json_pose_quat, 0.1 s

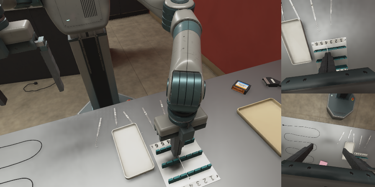R 645 -166 258, 0 0 -100, 0 100 0, 128. L 806 174 29, 0 0 -100, 1 100 0, 1. Camera 1057 7 548, -71 19 -68, 31 95 -6
{"right": {"position": [0.645, -0.166, 0.258], "rotation": [0.001, 0.000, -1.000, 0.000], "gripper": 0.128}, "left": {"position": [0.806, 0.174, 0.029], "rotation": [0.000, 0.005, 1.000, -0.001], "gripper": 0.001}}

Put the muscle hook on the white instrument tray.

{"left": {"position": [0.806, 0.174, 0.033], "rotation": [0.001, 0.004, 1.000, -0.001], "gripper": 0.000}}
